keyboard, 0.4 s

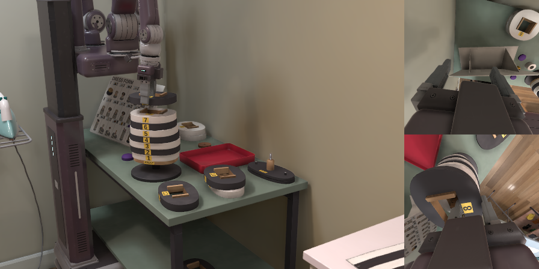R -193 350 1624, -9 100 2, -29 -1 -96, 44. L -312 286 2334, -1 100 0, 51 1 -86, 94. Base. Camera 1366, 0 28 96, 100 1 0

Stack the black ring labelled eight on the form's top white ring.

R> f4 x10
